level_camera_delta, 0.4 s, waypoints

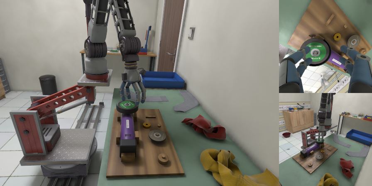R -12 330 659, 10 98 -15, 69 -17 -70, 80, tips 18 -48 147, 18 48 147, -18 48 147, -18 -48 147. Camera 469, 3 41 91, 100 -6 0

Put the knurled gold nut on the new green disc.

R526503486498426512475t500509500i500481500m500481500r500519500
